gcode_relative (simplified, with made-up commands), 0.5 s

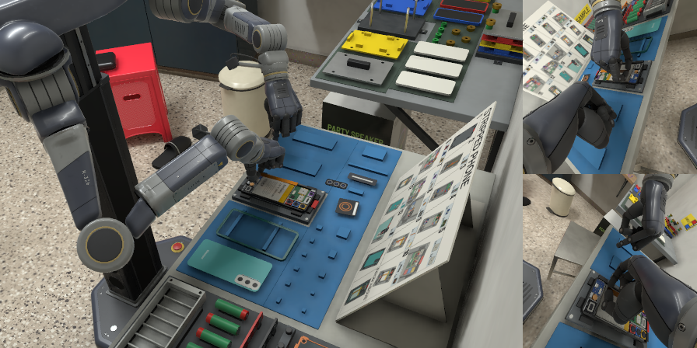R 367 52 33, 1 3 -100, 0 100 3, 0, tips 18 35 107, 19 55 108, 7 45 62, -10 42 56, -22 41 51. L 349 172 55, -2 -10 -99, -71 70 -5, 0, tips 21 -44 81, 17 -48 125, 6 -44 74, -10 -40 66, -22 -39 60. Base. Camera 798 -706 834, -36 64 -67, 89 46 -5

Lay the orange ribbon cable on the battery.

T1 G91 G1 X-2.7 Y-2.0 Z-10.6 A0.0 B0.0 C0.0 S0.5
T2 G91 G1 X-0.2 Y0.7 Z-0.2
